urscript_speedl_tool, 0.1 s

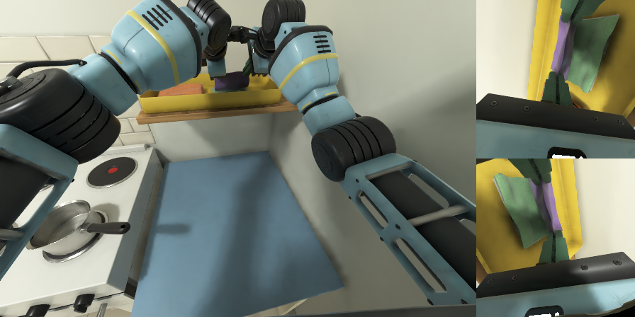R 30 121 608, -32 62 72, -14 -78 61, 3. L -65 125 593, -2 62 78, 12 78 -61, 3. Base. Head -3 40. Camera 1407, 0 64 76, 100 0 0

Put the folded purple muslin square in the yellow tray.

speedl(in_tool([-0.003, -0.075, 0.006, 0.37, 0.01, 0.07]), a=5) # right
rq_move(249) # right
speedl(in_tool([-0.001, 0.076, 0.002, -0.41, 0.02, -0.08]), a=5) # left
rq_move(255) # left
set_base([0.000, 0.000, 0.00])
set_head([0.00, 0.00])
